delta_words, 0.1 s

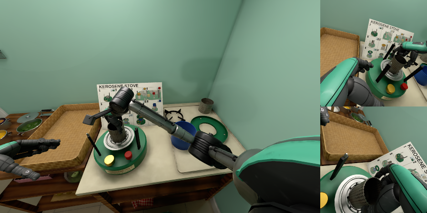R -200 383 334, 1 100 2, -77 0 64, 47, tips 16 3 124, 15 86 125, 6 45 63, -10 43 56, -22 41 51. L -349 339 168, 79 59 18, 29 -10 -95, 96, tips 15 12 123, 21 -106 124, 4 -106 125, -13 -107 122, -28 -104 102. Base. Head -23 35. Camera 580, 1 61 79, 100 -2 0

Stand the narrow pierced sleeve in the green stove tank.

R right 1 up 3 away 1 tipaway 0 open 6t500495500i500507500m500499502r500500500l501499501 L right 0 B500500500
